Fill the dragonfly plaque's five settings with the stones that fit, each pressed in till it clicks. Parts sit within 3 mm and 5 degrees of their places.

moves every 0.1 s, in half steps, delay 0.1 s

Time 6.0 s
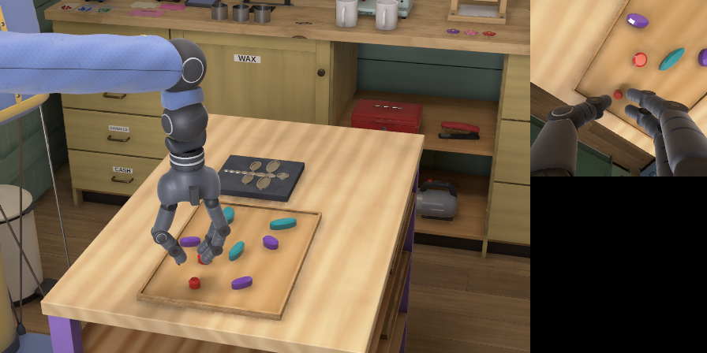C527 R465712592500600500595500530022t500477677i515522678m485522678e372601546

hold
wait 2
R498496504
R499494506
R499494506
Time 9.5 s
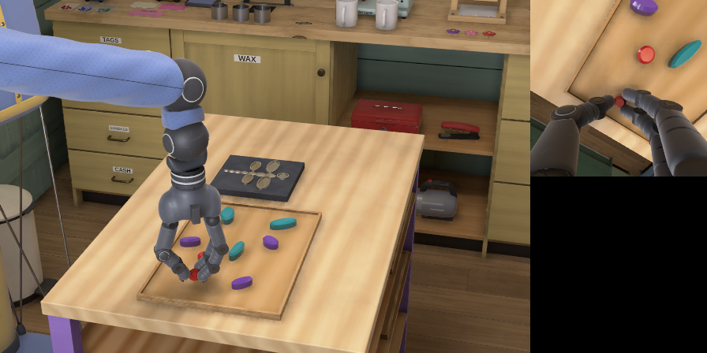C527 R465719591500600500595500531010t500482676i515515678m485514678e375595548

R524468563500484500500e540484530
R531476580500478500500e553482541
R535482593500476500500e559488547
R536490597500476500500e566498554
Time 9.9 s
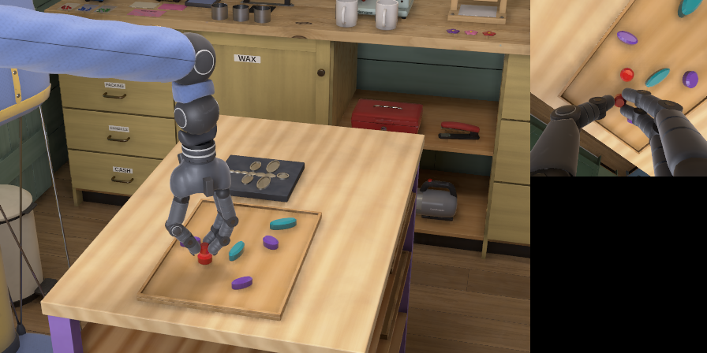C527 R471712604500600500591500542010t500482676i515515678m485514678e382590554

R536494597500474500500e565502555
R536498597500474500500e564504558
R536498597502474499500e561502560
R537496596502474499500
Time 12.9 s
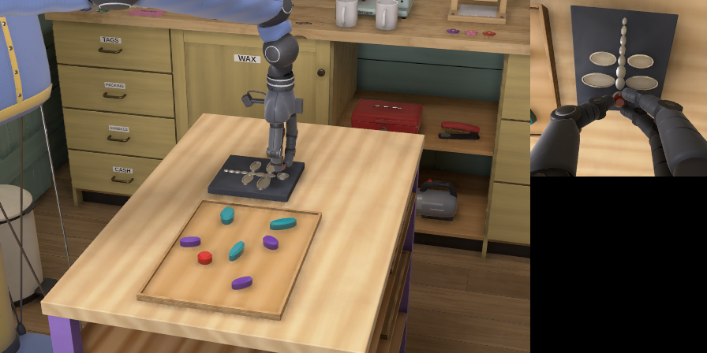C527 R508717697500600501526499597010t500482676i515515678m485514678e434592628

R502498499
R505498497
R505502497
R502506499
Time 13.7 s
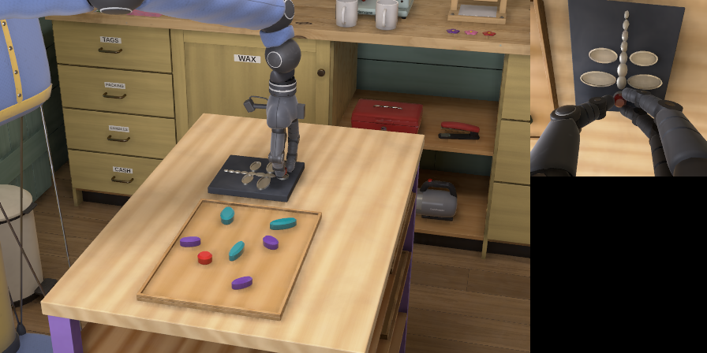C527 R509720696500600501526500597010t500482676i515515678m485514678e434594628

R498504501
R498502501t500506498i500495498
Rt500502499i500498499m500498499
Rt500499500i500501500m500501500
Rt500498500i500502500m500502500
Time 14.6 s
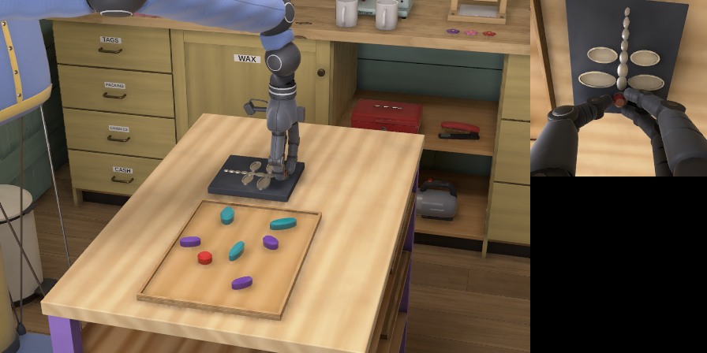C527 R509721696500600501526500597016t500478676i515518678m485515677e434595628

hold
Rm500504501
hold
Rm500504501
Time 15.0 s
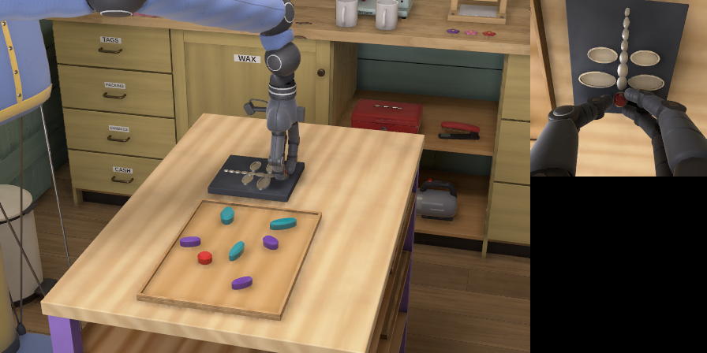C527 R509721696500600501526500597016t500479676i515519678m485517677e434595628

hold
Ri500501500
R498496501t500499500
R498484501
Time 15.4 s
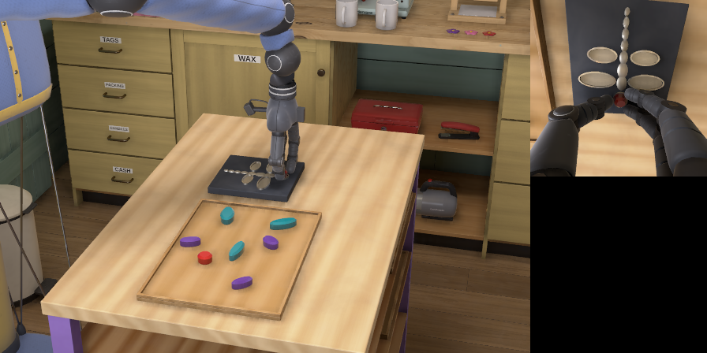C527 R509721696500600501526500597018t500479676i515519678m485520678e434596628

R498472501
R502468506502498499500
R502474513506498498500
R505486525510500498500
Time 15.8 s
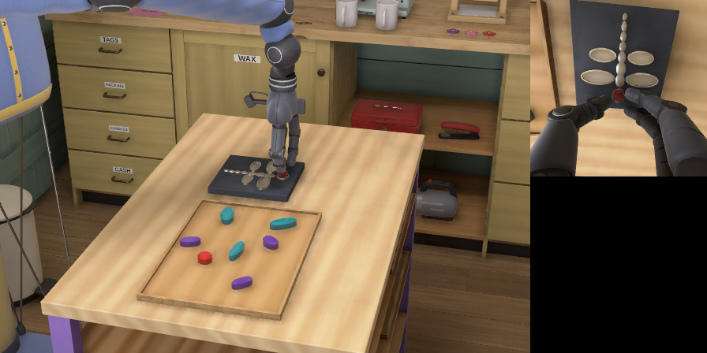C527 R510716697500600502525498597019t500479676i515520678m485520678e434593627

R507498531512500496500
R505506521509500499500
R500512507
R498516501
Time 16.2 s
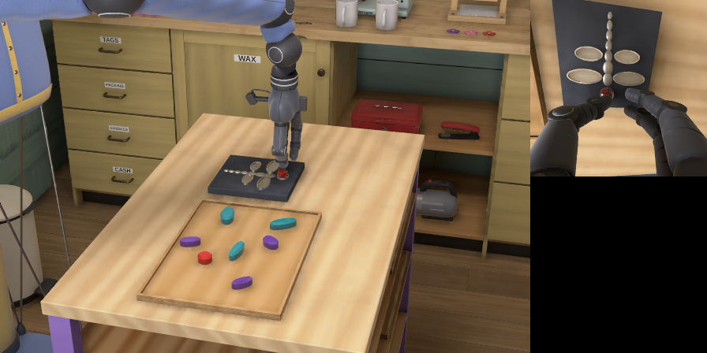C527 R511717702502600508525491596019t500479676i515520678m485520678e434595626

R498518501e502510503
R498526504
R499530506t500497502
R499530506502500499500
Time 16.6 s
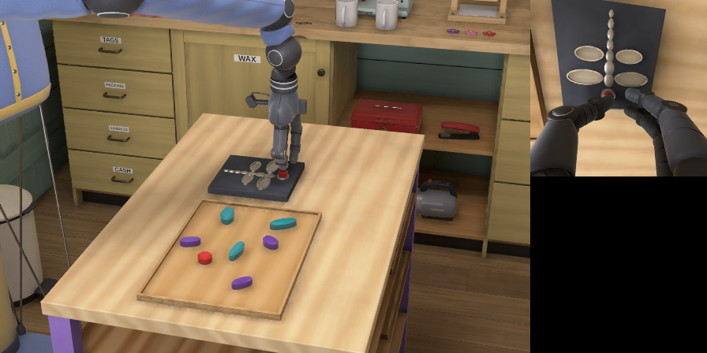C527 R511718701502600507526492596016t500482674i515520678m485520678e434596626

R500530507t500494505
Rt500492505
Rt500491506
R500524510t500485506i500505500m500504500
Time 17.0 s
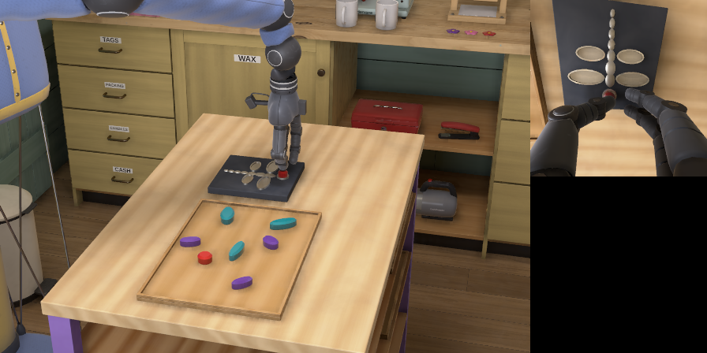C527 R511718700502600506526493596014t500483673i515520678m485520678e434596627

R500502510t500483506
R499476506t500482506
R498462490504496499500t500484505
R493458473502492499500t500496501
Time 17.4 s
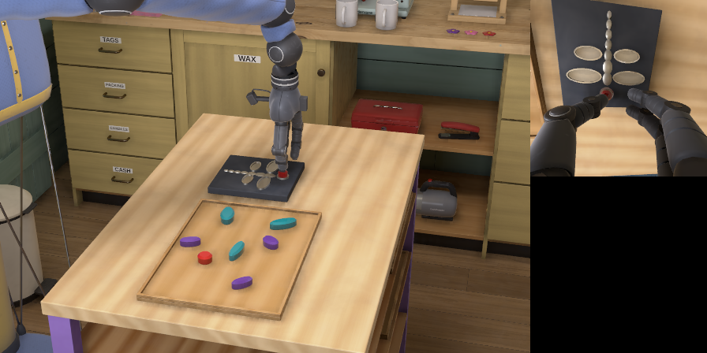C527 R512715701502600508525492596034t500468679i515524678m485524678e434595627

R493472454499486498500t500506498
R492488440497482499500t500508497e486480469
R494498421497478499500t500506497e482482459
R495498409497474499500e479478456
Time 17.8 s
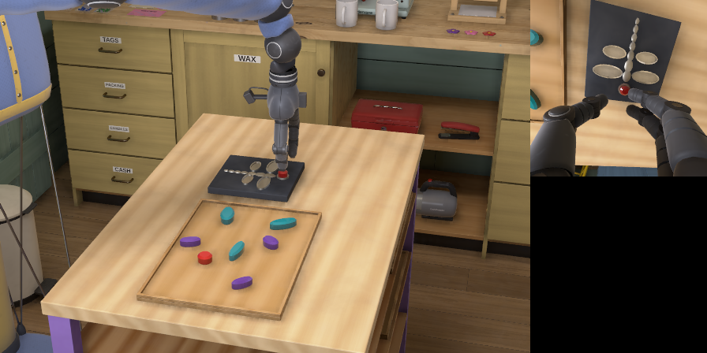C527 R510711690502600507514493599031t500472678i515525678m485524678e431589620

R493498402494472499500
R493498402494474499500t500501500
R493498402496474501500
R494500407496472501500
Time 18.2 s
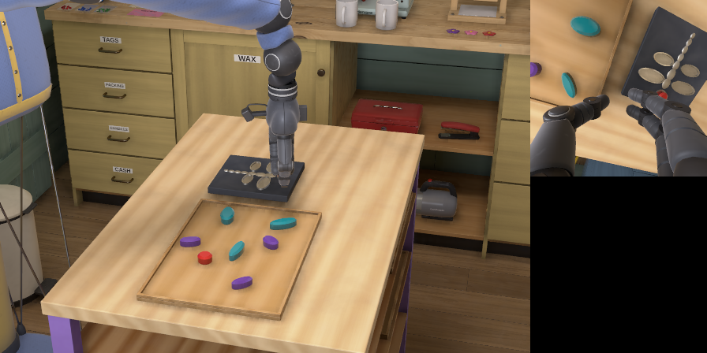C527 R509711668501600504494496600029t500473677i515525678m485524678e425584609

R494508417496474501500e485490474
R495516426496478501500e489496481
R496518442496484501500e494502487
R498520458497488499500
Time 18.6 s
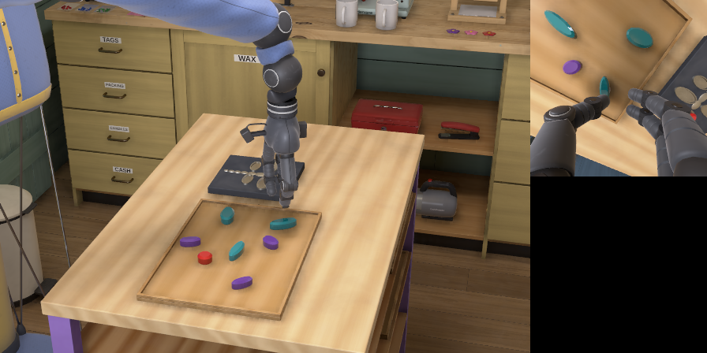C527 R508713650500600502476498597028t500474677i515525678m485524678e421581602

R496518473497492499500
R498514487
R498508497
R498504501
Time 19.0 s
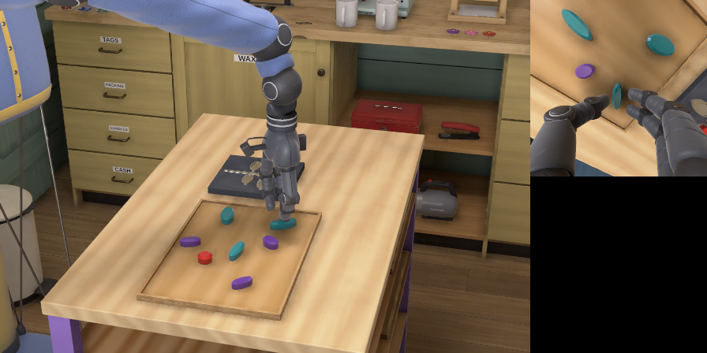C527 R507717644500600500471499596028t500474677i515525678m485524678e420582600

hold
hold
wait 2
R499498503500498500500
R501498504
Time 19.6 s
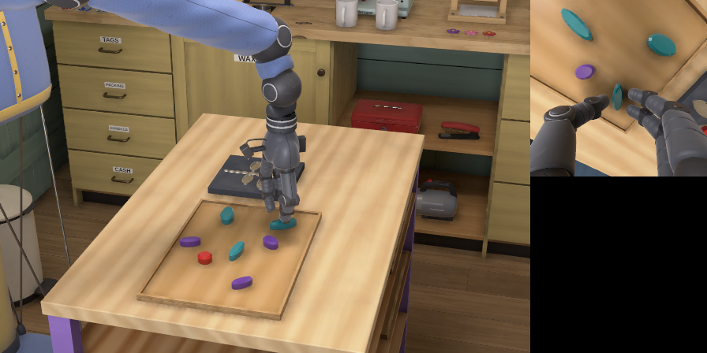C527 R507718644500600500471500596028t500474677i515525678m485524678e420582600

hold
R501498504
hold
hold
R504506502500504500500
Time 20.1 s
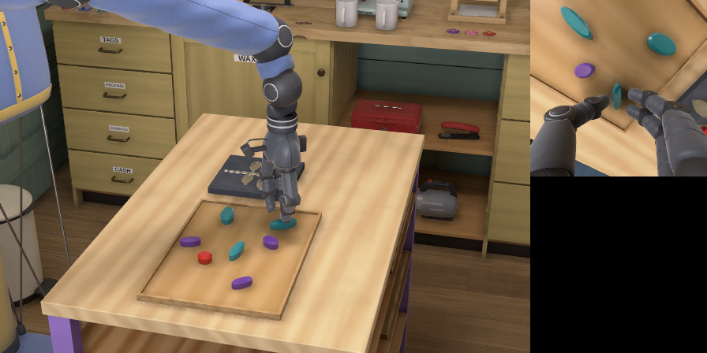C527 R508718644500600500470500595028t500474677i515525678m485524678e420582600

R507514500
R506520501
R501522502499502498500
R498518504
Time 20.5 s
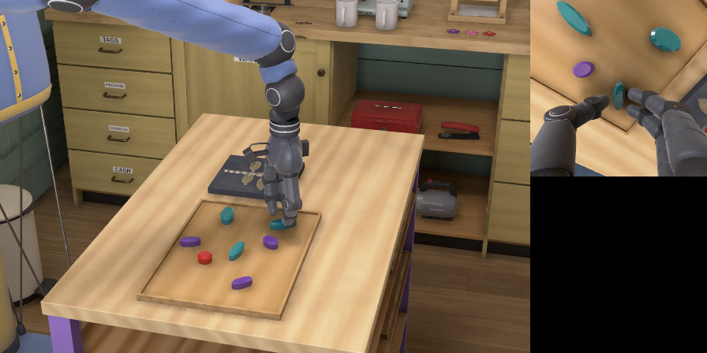C527 R509721644500600501472499596028t500474677i515525678m485524678e421585601

R498512504
R499506503
R499502503
hold
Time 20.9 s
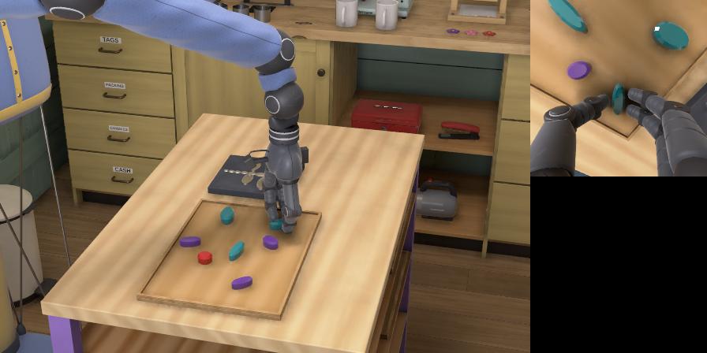C527 R509724644500600500473500596028t500474677i515525678m485524678e422587600

Rt500505500i500494500m500494500
hold
Rt500505500i500494500
Rt500505500i500494500m500494500
Rt500501500i500494500m500494500
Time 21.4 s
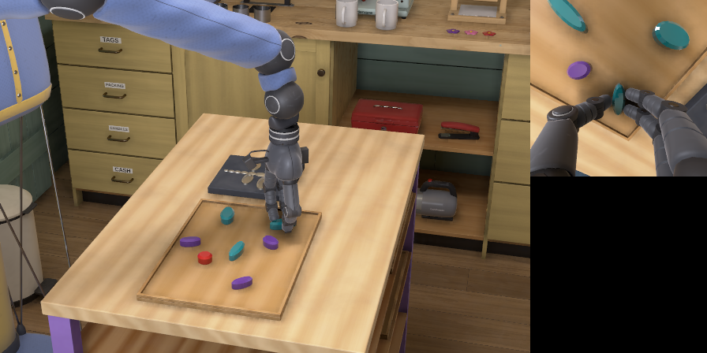C527 R509724644500600500473500596019t500478677i515520678m485519678e422587600

Rt500502499i500498499m500499499
Rt500505498i500497498m500498498
R498502501t500509497i500496498m500496498
Rt500510497i500494498m500494498
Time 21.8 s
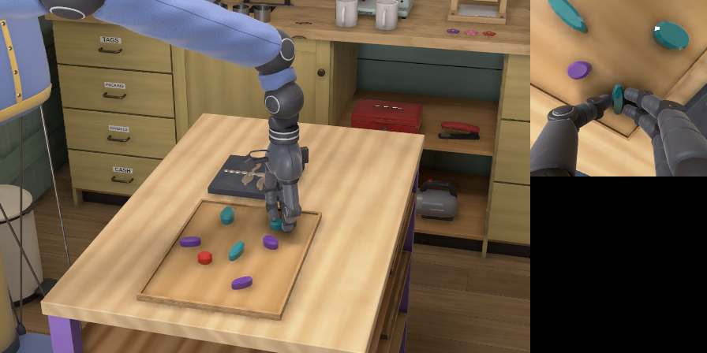C527 R509724644500600500473500596017t500478677i515518678m485518678e422587601

Rt500509497
hold
hold
R498480504
R499462506
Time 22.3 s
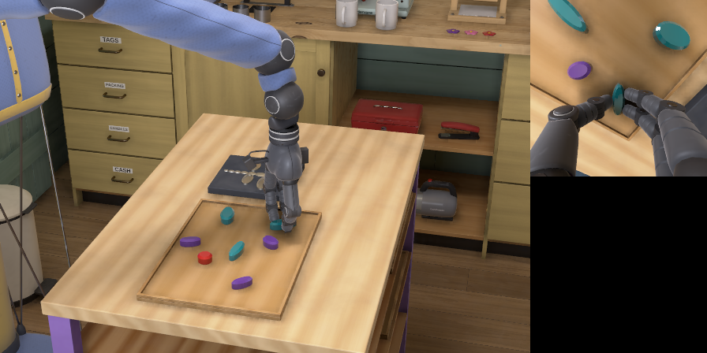C527 R509724644500600500473500596016t500479676i515518678m485518678e422587600

R499454513500496500500e499470513
R497456524501490502500e503468522
R496462539499482503500e508480526
R496468554498476501500e511480534
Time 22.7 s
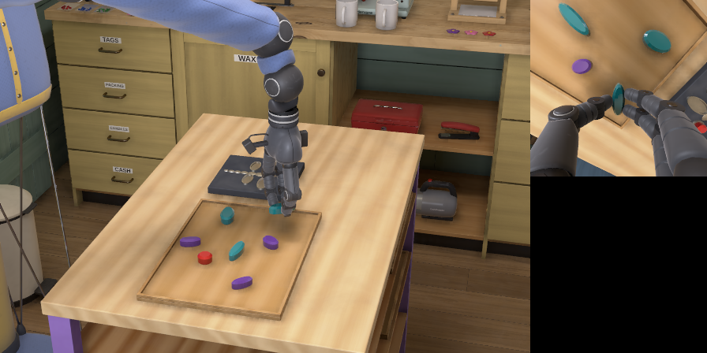C527 R509715647500600500468500595016t500479676i515518678m485518678e421581602

R495478569500470500500
R494484579500466500500
R494490582500464500500
R492496583500464500500
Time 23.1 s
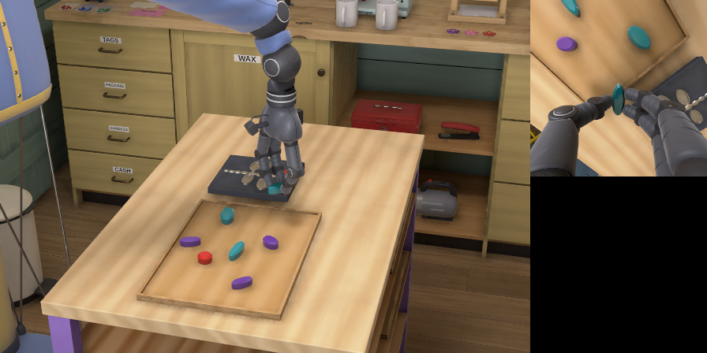C527 R508711663500600500446500584016t500479676i515518678m485518678e423576610

R492498583500464500500
R494498582502464499500e518490558
R492498583502464499500e518490561
R491496582500464500500e518498558
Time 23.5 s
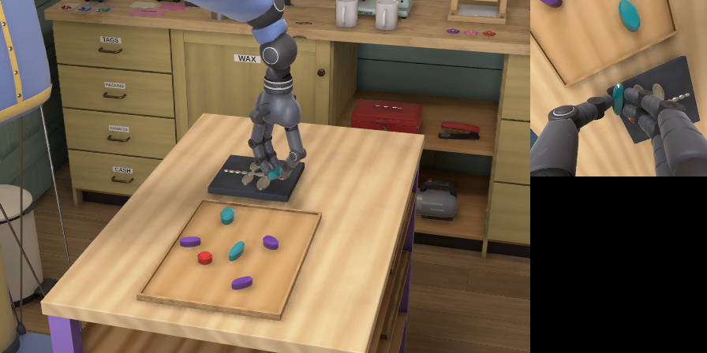C527 R507711680500600500425500567016t500479676i515518678m485518678e427573622

R492498583500462500500e519520545
R494498579502464499500e518524541
R493500571502468499500e516516545
R494500565502472499500e515518539
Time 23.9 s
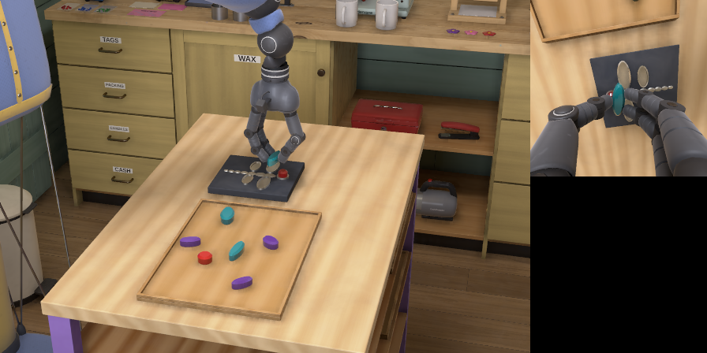C527 R505711698500600500410500544016t500479676i515518678m485518678e431574633

R495508552500478500500e514534524
R495516538500482500500e514534520
R496516522500488500500e509524513
R497512514e507518510
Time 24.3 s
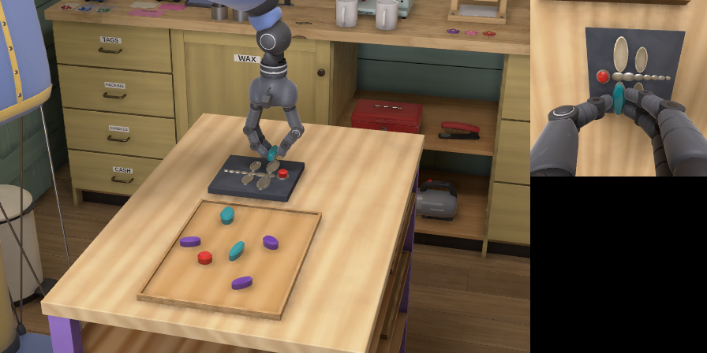C527 R505714708499600500404500528016t500479676i515518678m485518678e434579640

R497508507502498499500e503510505
R497504502e502504503
Re503506501
hold
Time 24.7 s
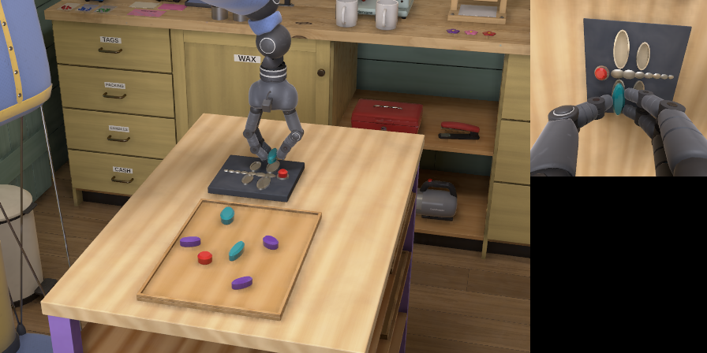C527 R505716709500600500404500527016t500479676i515518678m485518678e434580641

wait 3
R496496498
hold
hold
R498498501
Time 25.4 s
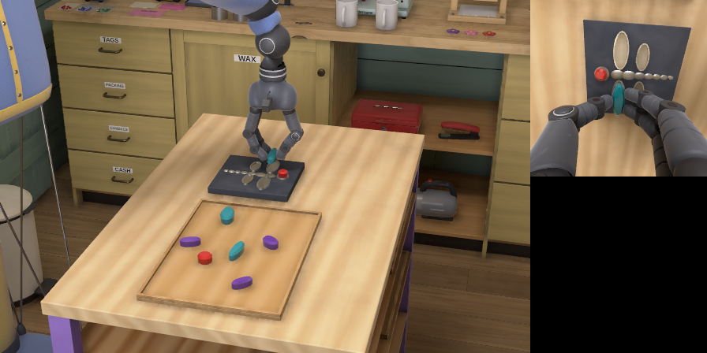C527 R504716709500600500404500527016t500479676i515518678m485518678e434580641

hold
R498500501
R499506503
R499512506
R499516506e507526503
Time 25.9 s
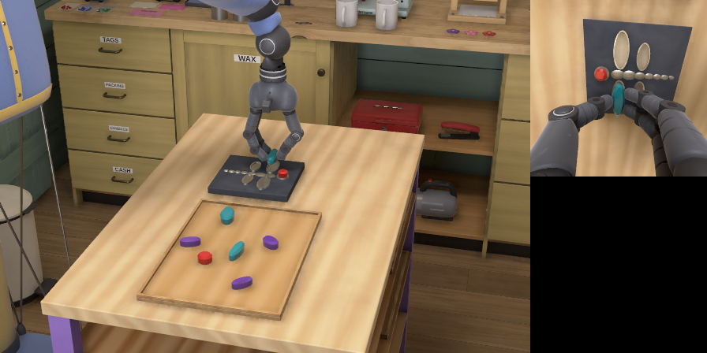C527 R505717709500600500404500527016t500479676i515518678m485518678e434581641

R499516503e508536497
R500512500e507536493
R498508501499500498500e505530494
R496506501e504520499
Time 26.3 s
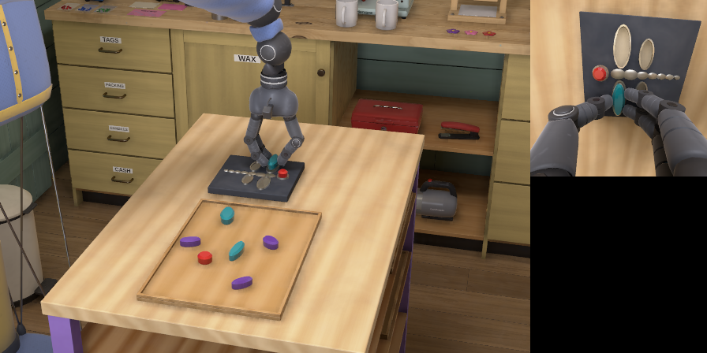C527 R505720710500600500404500527016t500479676i515518678m485518678e435586640

Rt500506498i500495498m500496499e502512499
R498498501t500502499i500498499m500499499
Rt500499500i500501500m500501500
Rt500498500i500502500m500502500
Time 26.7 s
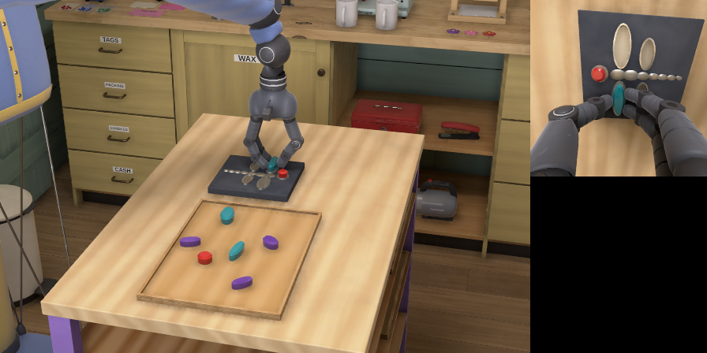C527 R505722710500600500404500527016t500479676i515518678m485518678e436588639

Rt500497500i500503500m500503500
Rt500497500i500503500m500503500
Rt500498500i500503500m500503500
hold
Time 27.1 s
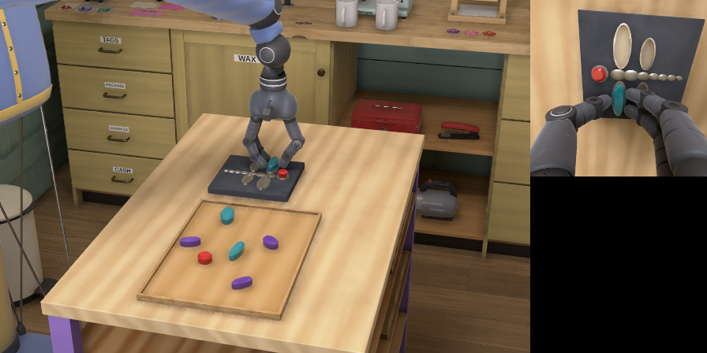C527 R505722710500600500404500527024t500475677i515522678m485522678e436588639

hold
hold
R497484499
R497470499
R493466500501500504500
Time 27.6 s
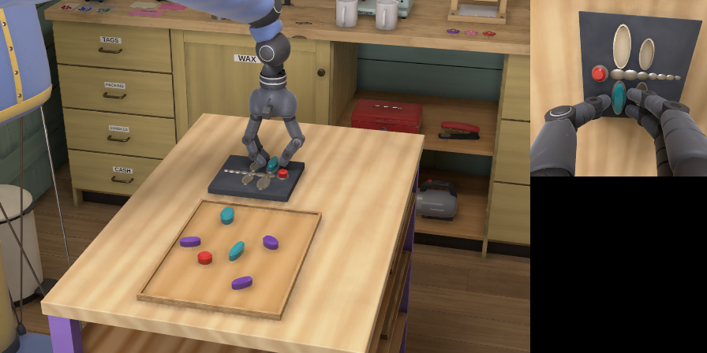C527 R505720710500600500404500527025t500475677i515523678m485523678e436588639

R485472503501500509500
R475486505502500510500
R469498507504500512500
R476506504
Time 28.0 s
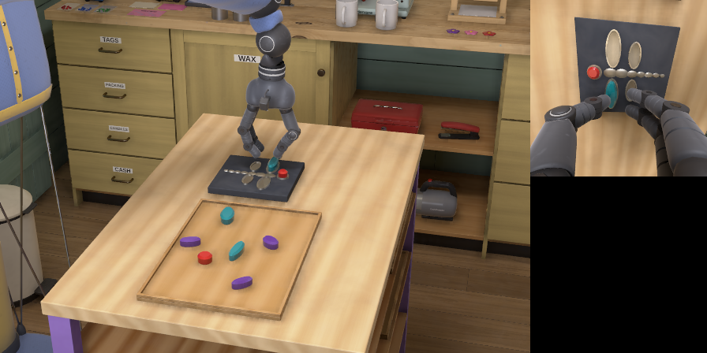C527 R501715710494600501404494527025t500475677i515523678m485523678e435585639

R491510501
R498514501
R498518501
R497526502
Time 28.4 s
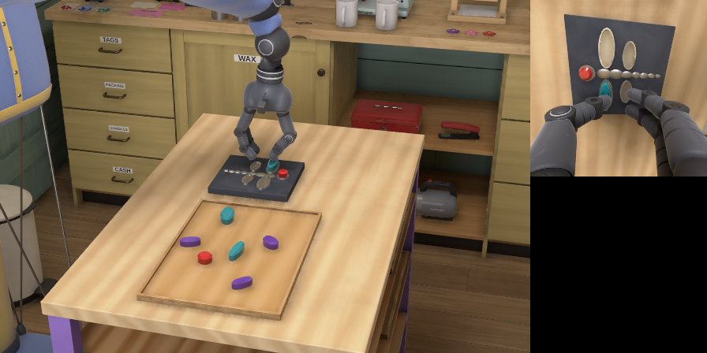C527 R499717711492600502404492527023t500477675i515523678m485523678e435587638

R494532502
R492532503t500496503
Rt500495504
Rt500494505
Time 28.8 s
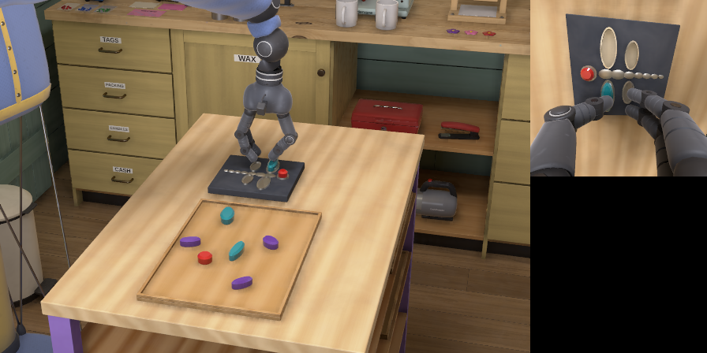C527 R500718710495600501404494527021t500480673i515523678m485523678e435588638

Rt500493506
R491524504t500495505i500499500m500499500
R490502502t500496502i500497499m500497499
R490478500t500496502i500499500m500499500
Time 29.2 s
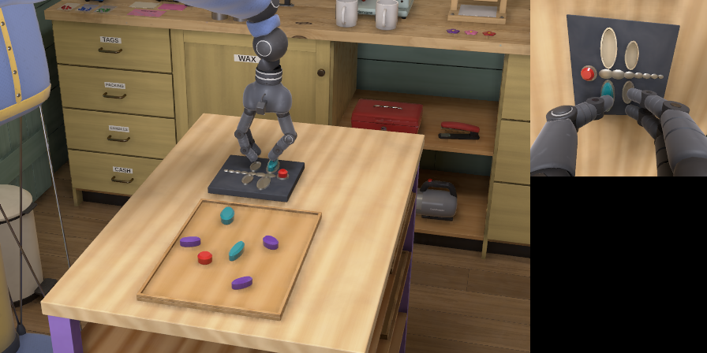C527 R500718711495600501404495527021t500479675i515523678m485522678e435587638

R490462490502504506500t500498501e494478492
R487456477499510503500
R476472458498516501500t500501500
R469490441498524501500
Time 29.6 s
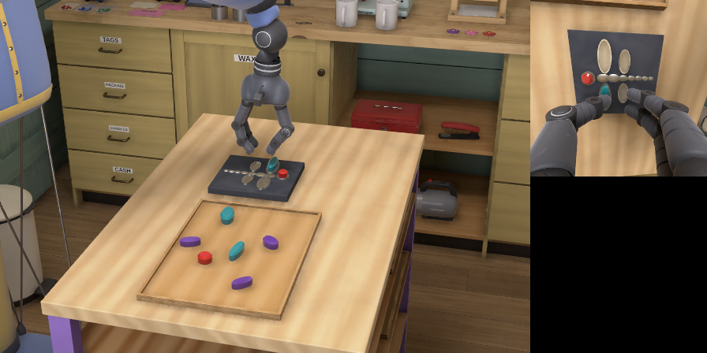C527 R497711707492600502405492532024t500476677i515522678m485522678e434583635

R465498425497530499500
R461498412497534499500
R456496409497536499500e465500407
R456498411497536499500
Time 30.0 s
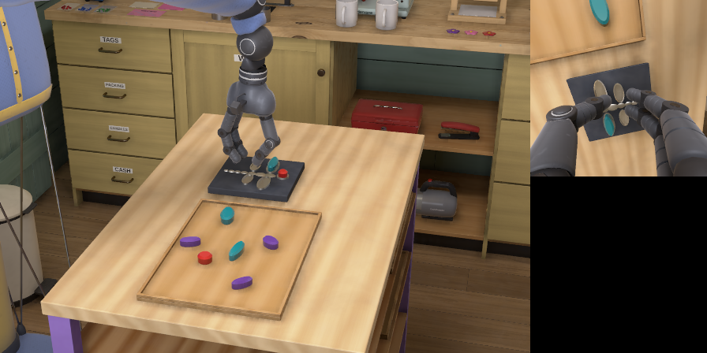C527 R489711690494600502416494553023t500477677i515522678m485522678e428583617

R458498412496536498500
R459500409496536498500
R457498410497536499500
R457498410497536499500e449504419
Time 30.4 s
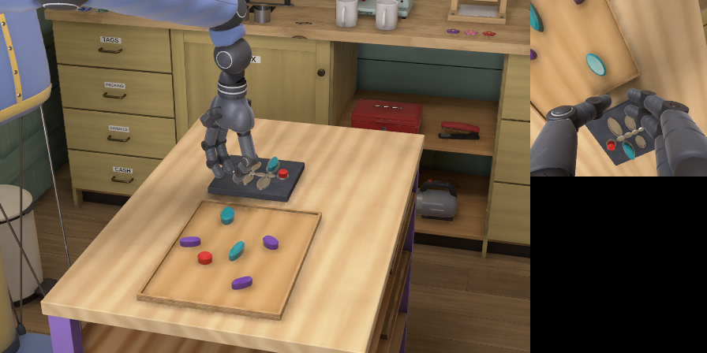C527 R480711669496600501433497574023t500477677i515522678m485522678e418583597

R460498411497536499500e446502423
R458498412497538499500e443502425
R458498412497538499500
R460500414497536499500
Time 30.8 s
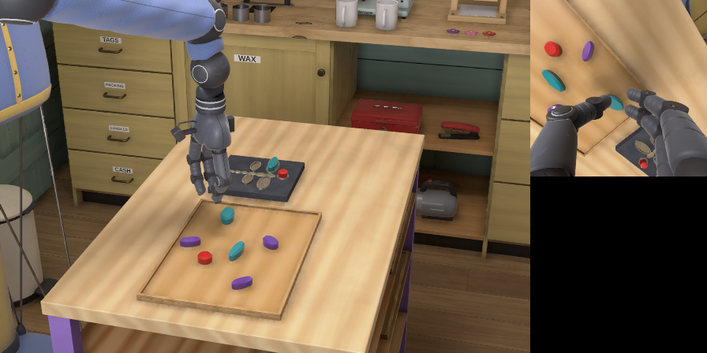C527 R471711649498600501457498590023t500477677i515522678m485522678e406583578

R463504421499532498500
R467510431499528498500
R474516445497522499500e465516463
R483520461497516499500e476512475
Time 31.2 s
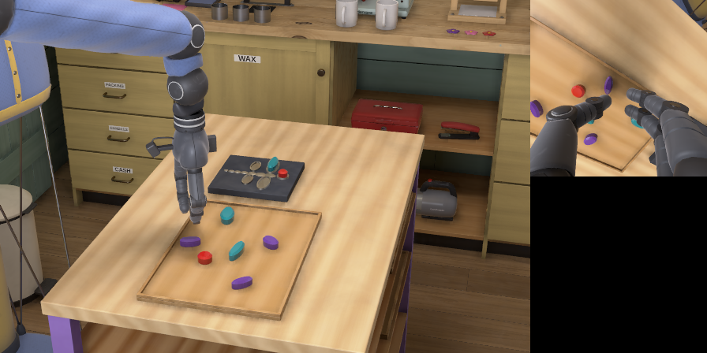C527 R463713632500600501479499598023t500477677i515522678m485522678e393586564

R488516479500510500500
R492512488500506500500
R497508495
R498506501
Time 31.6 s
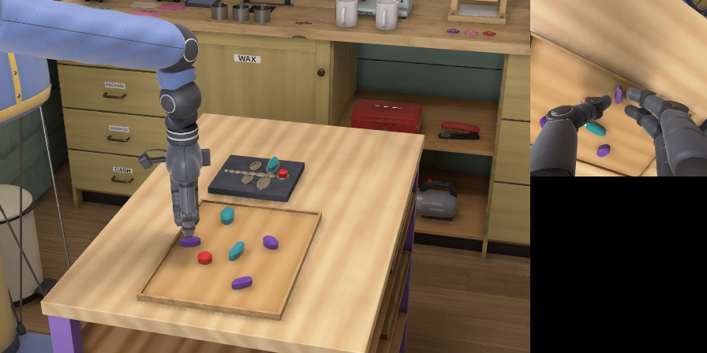C527 R461716627500600500486500599023t500477677i515522678m485522678e388588560

hold
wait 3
R499498503
R501498504
hold
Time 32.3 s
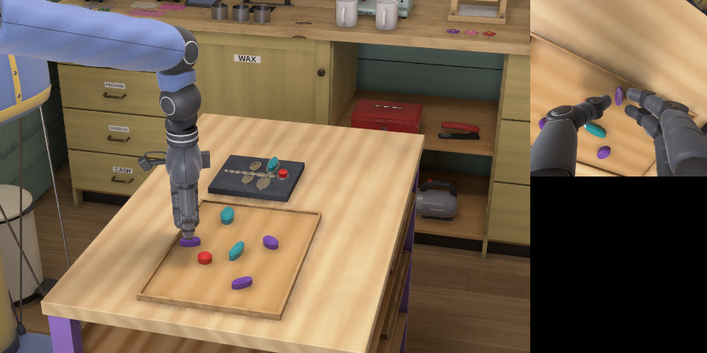C527 R461717627500600500486500599023t500477677i515522678m485522678e389589559

hold
R499498503
hold
R499500503500502500500
R502508503500506500500
R505516504500508500500
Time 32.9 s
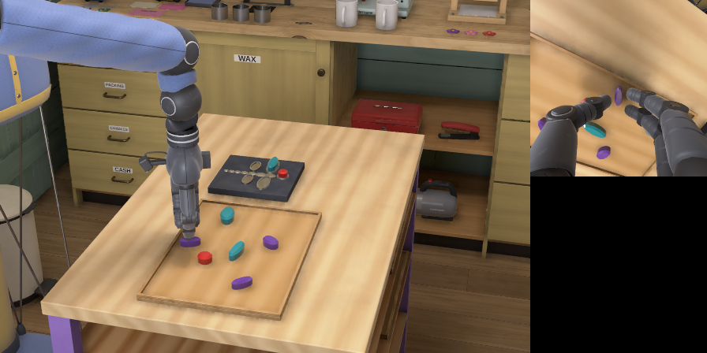C527 R461718627500600500487500599023t500477677i515522678m485522678e389589560

R503520505
R499522503
R499518503
R499512503
